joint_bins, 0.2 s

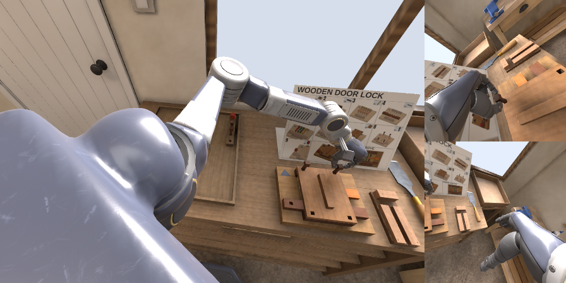R joints 50 85 -56 99 63 -97 37, 530 -240 330, 0 0 -100, 100 0 0, 96, tips 15 -12 123, 21 106 124, 4 106 125, -13 107 122, -28 104 102. L joints 28 87 -107 65 99 -32 -7, 642 82 108, 5 -4 -100, -75 66 -6, 11, tips 15 -28 124, 15 -65 125, 7 -44 70, -10 -41 62, -21 -39 56. Torso joints 607. Base. Head 54 49. Camera 80 62 644, 38 53 -76, 81 -59 0

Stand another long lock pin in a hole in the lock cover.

128 128 128 128 128 128 128 255 128 128 128 128 128 128 128 128 128 128 128 128 128 128 128 130 136 126 132 134 127 129 30 128 128 128 128 128 128 128 128 129 128 129 129 128 129 129 128 128 128 128 128 128
